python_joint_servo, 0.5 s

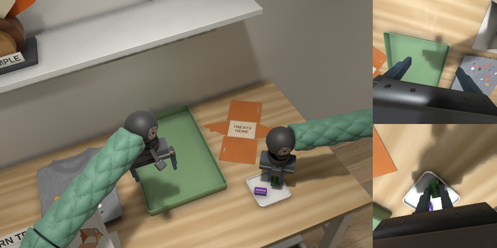R joints 97 40 -97 119 93 -85 112, 650 -76 829, 0 0 -100, -55 -84 0, 24. L joints 112 58 -96 110 105 -98 53, 708 311 1003, 0 0 -100, 0 100 0, 110. Torso joints 477. Base. Camera 101 299 1847, 66 -12 -74, -29 -95 -11
right.servo_j([1.699, 0.691, -1.686, 2.075, 1.628, -1.492, 1.957])
right.gripper.move(0.024)
left.servo_j([1.947, 1.006, -1.671, 1.917, 1.828, -1.705, 0.918])
left.gripper.move(0.110)
torso.move(0.477)
base.move(0.000, 0.000, 0.000)

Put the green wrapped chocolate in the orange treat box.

right.servo_j([1.755, 0.675, -1.634, 2.032, 1.709, -1.552, 1.930])
right.gripper.move(0.021)
left.servo_j([1.948, 1.006, -1.670, 1.916, 1.829, -1.706, 0.918])
torso.move(0.476)
